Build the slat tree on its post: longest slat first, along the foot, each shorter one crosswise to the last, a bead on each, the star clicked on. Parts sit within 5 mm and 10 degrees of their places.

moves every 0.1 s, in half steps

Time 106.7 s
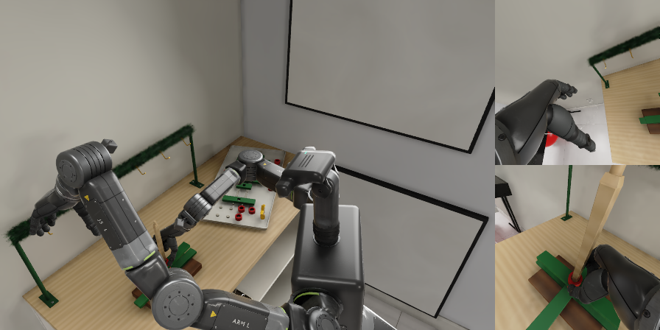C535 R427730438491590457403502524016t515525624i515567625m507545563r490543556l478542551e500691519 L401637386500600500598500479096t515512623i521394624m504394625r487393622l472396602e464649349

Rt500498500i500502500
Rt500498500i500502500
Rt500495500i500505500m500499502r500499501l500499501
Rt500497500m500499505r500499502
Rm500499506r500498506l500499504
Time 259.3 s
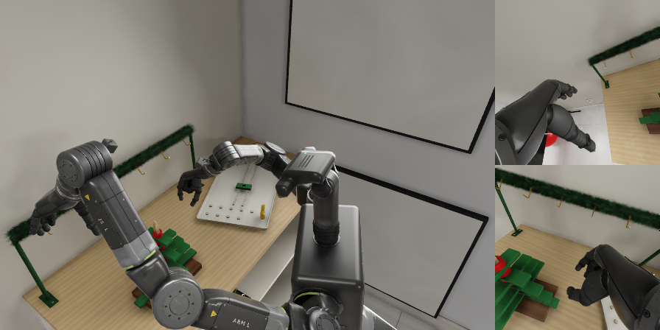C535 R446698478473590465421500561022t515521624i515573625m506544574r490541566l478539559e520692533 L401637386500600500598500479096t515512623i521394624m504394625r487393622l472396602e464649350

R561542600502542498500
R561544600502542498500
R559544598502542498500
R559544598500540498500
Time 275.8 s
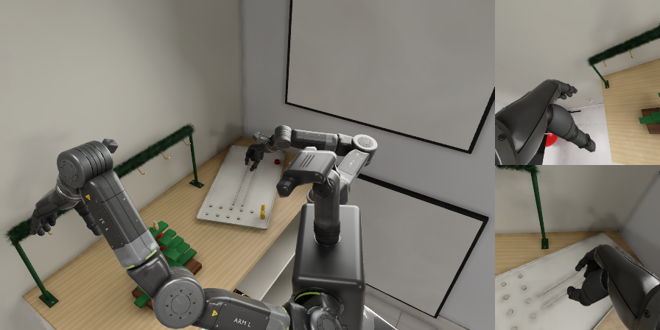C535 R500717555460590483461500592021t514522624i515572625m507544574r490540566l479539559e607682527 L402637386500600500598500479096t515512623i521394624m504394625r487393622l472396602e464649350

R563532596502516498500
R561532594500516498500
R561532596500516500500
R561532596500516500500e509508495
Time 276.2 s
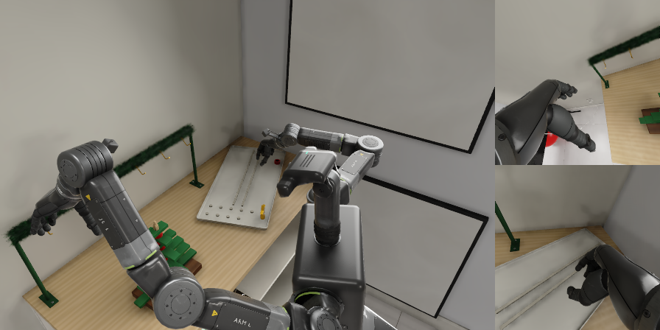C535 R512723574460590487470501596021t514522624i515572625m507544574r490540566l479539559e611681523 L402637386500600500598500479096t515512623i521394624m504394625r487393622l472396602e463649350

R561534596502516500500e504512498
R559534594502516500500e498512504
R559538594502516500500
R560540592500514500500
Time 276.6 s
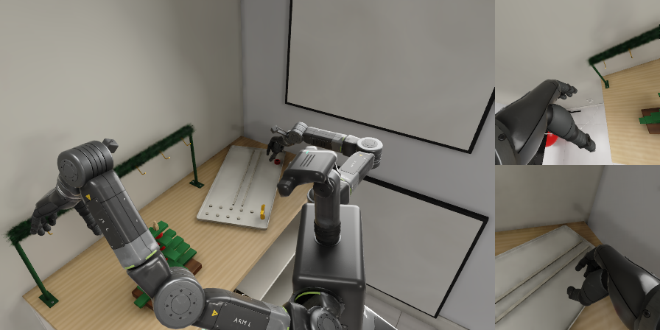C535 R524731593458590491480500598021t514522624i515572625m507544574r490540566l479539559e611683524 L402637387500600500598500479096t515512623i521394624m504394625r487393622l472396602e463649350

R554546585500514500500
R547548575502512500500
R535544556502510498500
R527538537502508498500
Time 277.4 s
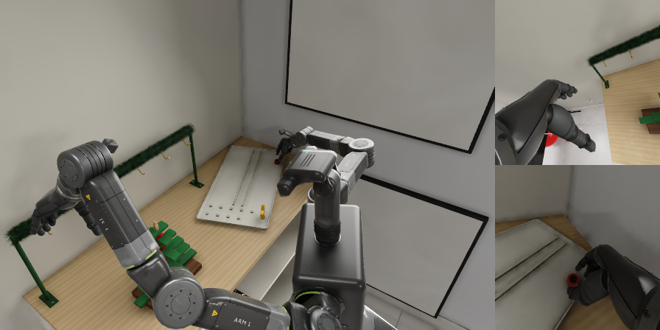C535 R535744611458591496490500599021t514522624i515572625m507544574r490540566l479539559e606686528 L402637386500600500598500479096t515512623i521394624m504394625r487393622l472396602e463649349

hold
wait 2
R498496498
R496496496
hold
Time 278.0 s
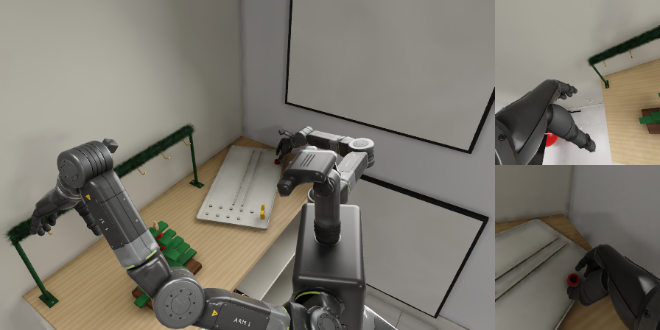C535 R535743611458591496490500599021t514522624i515572625m507544574r490540566l479539559e606686528 L402637386500600500598500479096t515512623i521394624m504394625r487393622l472396602e463649349

hold
hold
R497508508
R497520516
R495532514
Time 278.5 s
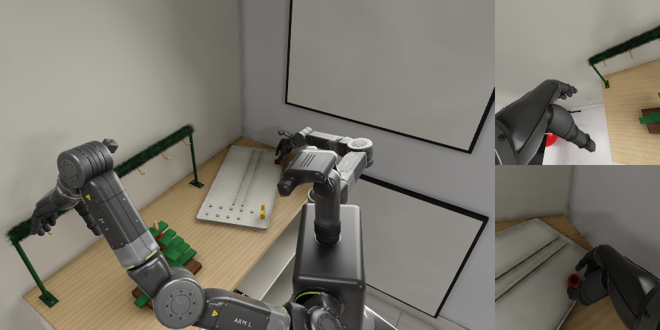C535 R534745612458591496490500599021t514522624i515572625m507544574r490540566l479539559e604686529 L402637386500600500598500479096t515512623i521394624m504394625r487393622l472396602e463649349

R497534506
R500530500
R502520498
R502510498
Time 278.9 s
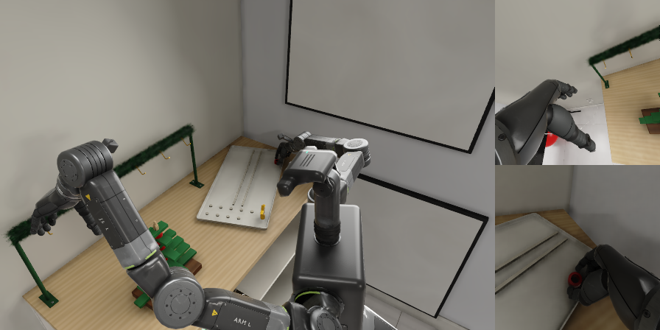C535 R534752614458591496490500599021t514522624i515572625m507544574r490540566l479539559e602687530 L401637387500600500598500479096t515512623i521394624m504394625r487393622l472396602e463649349

hold
R500498498
Rt500502500i500497500
Rt500504500i500495500
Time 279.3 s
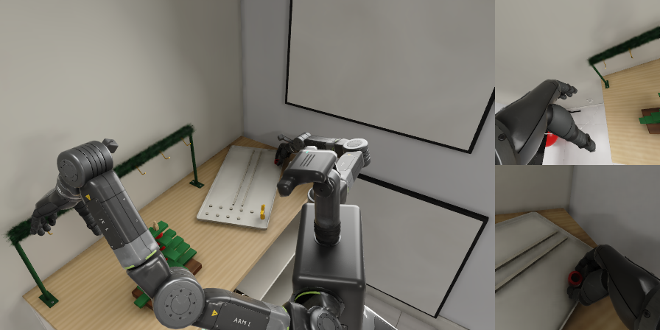C535 R534752614458591496490500599021t514522624i515572625m507544574r490540566l479539559e602688530 L401637386500600500598500479096t515512623i521394624m504394625r487393622l472396602e463649349

Ri500495500
Rt500503501i500494500
Rt500503501i500494500
Rt501500500i500498500
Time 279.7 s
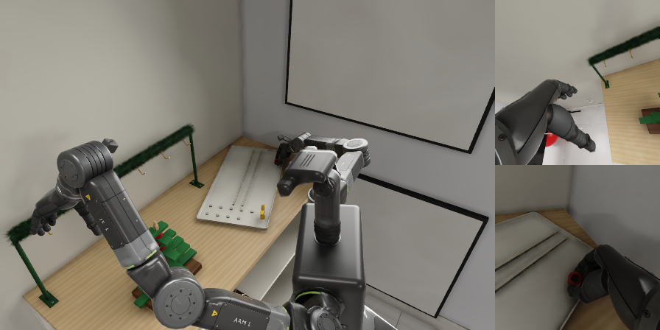C535 R534752614458591496490500599015t514525625i515566626m507544574r490540566l479539559e602687530 L401637386500600500598500479096t515512623i521394624m504394625r487393622l472396602e463649349

Rt501505498i501495498m500500499r500500499l500500499
Rt501510497i501491497m500500497r500500497l500500497
Rt501512497i502490497
Rm500500497r500500497l501500497
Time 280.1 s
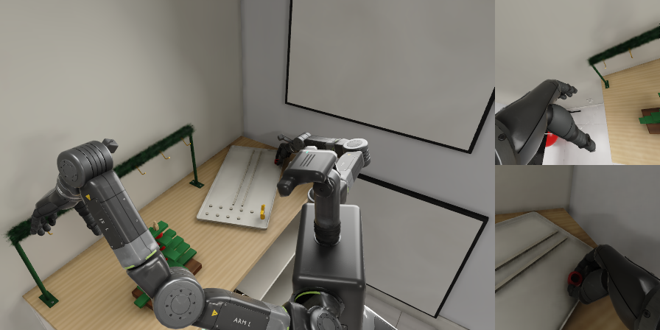C535 R534752614458591496490500599014t515526624i515565625m507544571r490540564l479539557e602687530 L401637386500600500598500479096t515512623i521394624m504394625r487393622l472396602e463649349

Ri502489497m500500497r500500497l501501498
Rm500500497l501501498
Rm500500497r500500497l500501498
hold
R500486498m500500497r500501497l500500498e504508496
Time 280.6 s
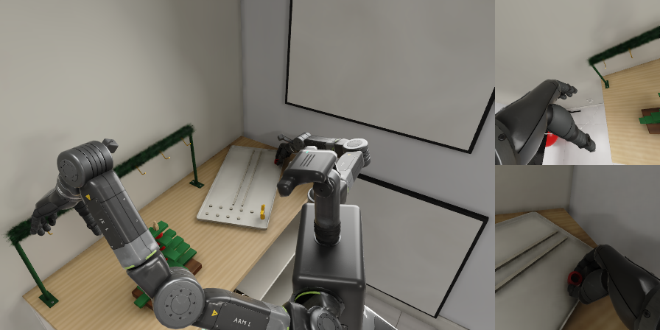C535 R534752614458591496490500599014t515526624i516565625m507544568r490540560l479540554e602687530 L401637386500600500598500479096t515512623i521394624m504394625r487393622l472396602e463649349

R500468498
R493446487500498500500m500500497r500501497l500501498
R485430472500494500500
R469426449500490500500
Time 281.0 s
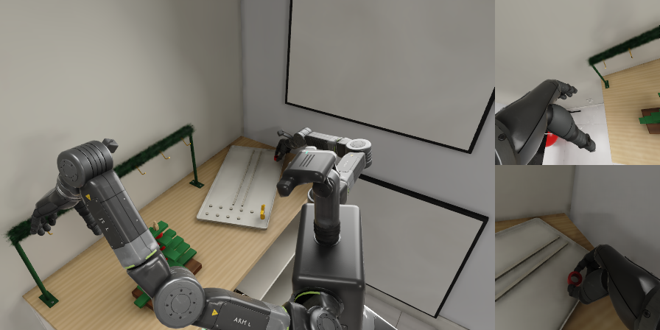C535 R533746613458591496489500599014t515526624i516565625m507544565r490541557l478541552e605687528 L401637387500600500598500479096t515512623i521394624m504394625r487393622l472396602e463649350

R455428425500486500500m500501498r500501499l500501499
R444436408500482500500
R441444402498480500500
R439450400498478502500e511496491
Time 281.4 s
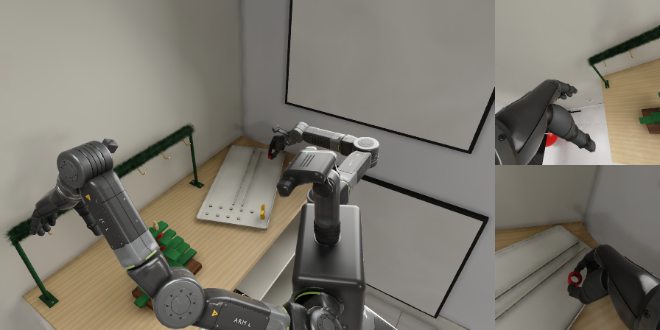C535 R525733598459591492480499598014t515526624i516565625m507545563r490542556l478542551e609683525 L402637386500600500598500479096t515512623i521394624m504394625r487393622l472396602e463649350

R437454400498478502500e507498495
R437456398500478500500e502500498
R435458398500478500500e496498504
R437458398500478500500e491500507
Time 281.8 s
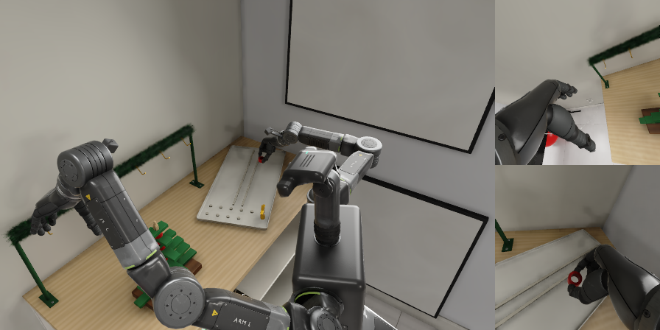C535 R511723576461591486465499594014t515526624i516565625m507545562r490542556l478542551e610683524 L402637386500600500598500479096t515512623i521394624m504394625r487393622l472396602e464649350

R435458398498478502500e485502513
R435458396498478500500
R437460398500480500500
R435460396500478500500
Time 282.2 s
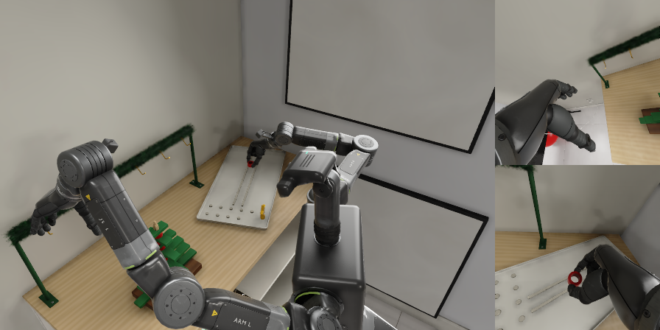C535 R499716557463591480452500588014t515526624i516565625m507545562r490542556l478542551e606683527 L401637386500600500598500479096t515512623i521394624m504394625r487393622l472396602e464649350

R435460398500478500500
R437458398498478500500
R437460398498480500500
R437460398500480500500
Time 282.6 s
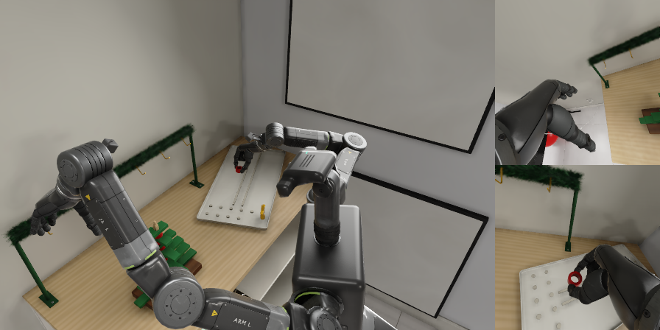C535 R487708537466591475440500580014t515526624i516565625m507545562r490542556l478542551e595683534 L401637386500600500598500479096t515512623i521394624m504394625r487393622l472396602e463649350

R435460396500478502500
R437458398500478502500
R437458396500478500500
R437458398500480500500
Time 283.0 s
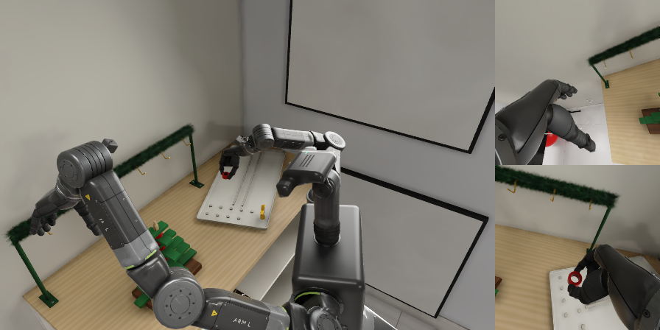C535 R474701517470591470429500571014t515526624i516565625m507545562r490542556l478542551e575687541 L401637387500600500598500479096t515512623i521394624m504394625r487393622l472396602e463649350

R437460398500480500500e366510516
R437460398500478500500
R438458394500478500500
R438460394498478500500
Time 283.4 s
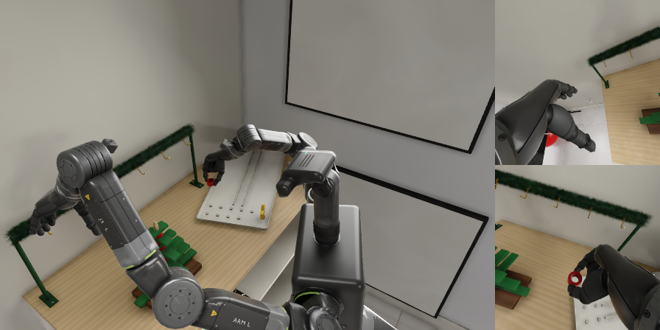C535 R462694497475591466420500560014t515526624i516565625m507545562r490542556l478542551e548688542 L401637387500600500598500479096t515512623i521394624m504394625r487393622l472396602e463649350

R437460396500480502500
R437460396500480502500
R437462396500480502500e388472453
R438462394500478500500
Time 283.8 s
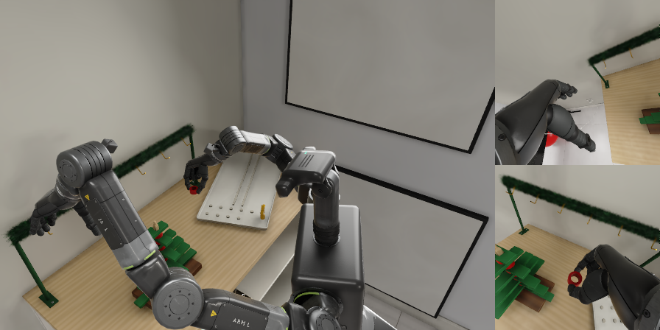C535 R450686478479590463413500549014t515526624i516565625m507545562r490542556l478542551e524685535 L401638386500600500598500479096t515512623i521394624m504394625r487393622l472396602e464649350

R438462394500478500500
R440466394500480502500
R440470394500480502500
R441476396500480502500
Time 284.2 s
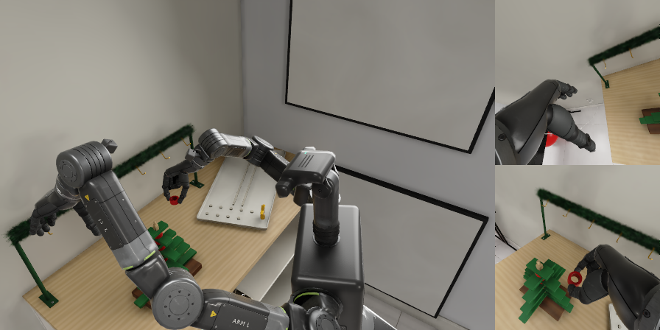C535 R437680457485591460407500536014t515526624i516565625m507545562r490542556l478542551e505679523 L401638386500600500598500479096t515512623i521394624m504394625r487393622l472396602e464649350

R447482403500482502500
R457490418500486502500
R470496439500490502500
R482498460498494502500
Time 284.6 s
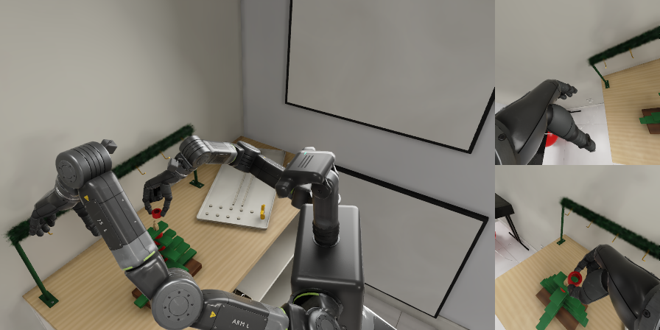C535 R429678442489591459404500526014t515526624i516565625m507545562r490542556l478542551e494677511 L401638386500600500598500479096t515512623i521394624m504394625r487393622l472396602e464649350

R492498481
Re500492498
R502498500500500500500
hold
